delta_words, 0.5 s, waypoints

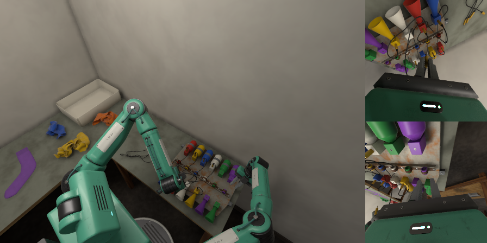R 324 1040 405, -49 85 -21, 77 32 -55, 22. L 4 933 417, 22 80 56, -42 -44 80, 10. Base. Camera 1145, 1 76 66, 100 -1 0

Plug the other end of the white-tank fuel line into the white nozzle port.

R left 1 away 1 tipaway 0 L right 37 down 114 away 8 tipnear 9 ccw 18 tipright 30 close 10 B500500500
